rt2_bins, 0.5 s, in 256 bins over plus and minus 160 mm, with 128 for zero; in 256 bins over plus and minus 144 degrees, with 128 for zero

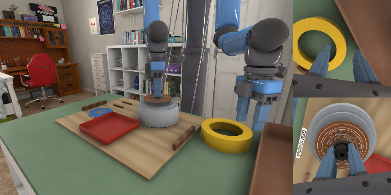R 430 104 124, 0 0 -100, 79 61 0, 26. L 423 419 92, 0 0 -100, 62 79 0, 46. Base. Camera 905 463 295, -71 -63 -31, -65 76 -2

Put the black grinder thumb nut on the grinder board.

0 128 128 129 128 128 181 255 128 128 128 128 128 128 130 128 128 128
